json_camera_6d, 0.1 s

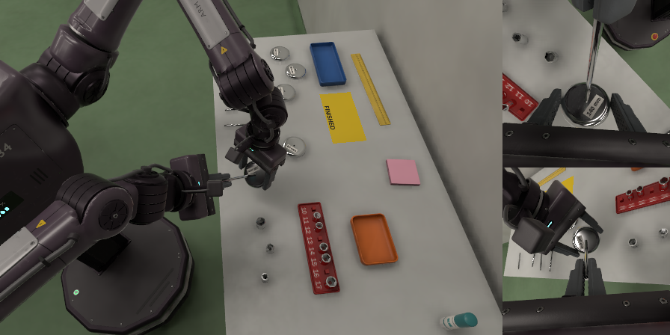R -56 27 661, 51 -8 86, 18 98 -2, 5. L 8 15 765, -10 60 79, -70 -61 37, 69. Camera 1623, -1 -51 -86
{"right": {"position": [-0.056, 0.027, 0.661], "rotation": [0.842, -0.167, -0.512, 0.183, 0.983, -0.018], "gripper": 0.005}, "left": {"position": [0.008, 0.015, 0.765], "rotation": [-0.705, 0.520, -0.481, -0.702, -0.609, 0.370], "gripper": 0.069}}

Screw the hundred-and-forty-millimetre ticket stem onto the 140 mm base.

{"right": {"position": [-0.055, 0.027, 0.660], "rotation": [0.835, 0.294, -0.465, -0.219, 0.953, 0.211], "gripper": 0.000}, "left": {"position": [0.008, 0.015, 0.764], "rotation": [-0.704, 0.521, -0.482, -0.703, -0.610, 0.367], "gripper": 0.059}}
